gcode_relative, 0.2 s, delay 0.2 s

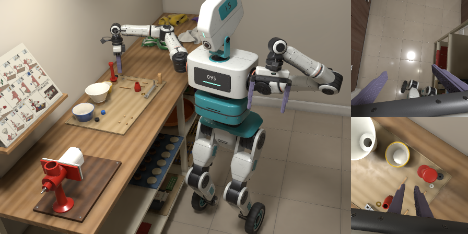R 32 -722 117, 11 2 -99, -77 -63 -10, 26. L 297 345 323, 30 0 -96, 48 -86 15, 128. Base. Camera 1632 874 1264, -66 -49 -56, -56 83 -7

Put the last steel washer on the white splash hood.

T1 G91 G1 X-21.5 Y-16.1 Z-26.1 A-0.1 B1.4 C0.6 S26.0
